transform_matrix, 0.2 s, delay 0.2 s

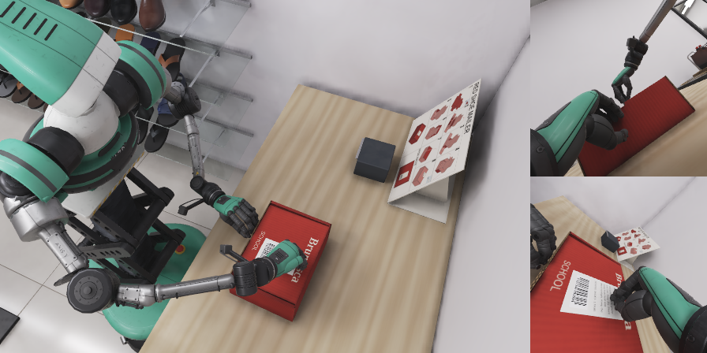R 631 -9 897, 19 28 -94, 30 90 33, 0, tips 12 45 121, 23 50 126, 3 51 125, -12 51 122, -28 53 109. L 472 41 851, 81 -30 -50, -47 17 -87, 22, tips 15 -28 124, 21 -66 126, 5 -66 125, -13 -63 121, -28 -67 109. Base. Camera 774 -507 1952, -25 55 -80, 91 42 1
right matrix: -0.934 0.299 0.194 0.631 0.345 0.896 0.281 -0.009 -0.090 0.329 -0.940 0.897; gripper: 0.000; thumb: 0.012 0.045 0.121; index: 0.023 0.050 0.126; middle: 0.003 0.051 0.125; ring: -0.012 0.051 0.122; little: -0.028 0.053 0.109
left matrix: -0.341 -0.470 0.814 0.472 -0.940 0.166 -0.297 0.041 0.004 -0.867 -0.499 0.851; gripper: 0.022; thumb: 0.015 -0.028 0.124; index: 0.021 -0.066 0.126; middle: 0.005 -0.066 0.125; ring: -0.013 -0.063 0.121; little: -0.028 -0.067 0.109
base: 0.000 0.000 0.000

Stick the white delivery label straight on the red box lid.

right matrix: -0.936 0.300 0.185 0.601 0.343 0.897 0.278 -0.009 -0.083 0.323 -0.943 0.889; thumb: 0.013 0.044 0.121; middle: 0.003 0.050 0.126; ring: -0.012 0.052 0.122
left matrix: -0.342 -0.473 0.812 0.475 -0.940 0.167 -0.299 0.042 0.006 -0.865 -0.502 0.850; gripper: 0.023; middle: 0.004 -0.066 0.125; ring: -0.013 -0.071 0.123
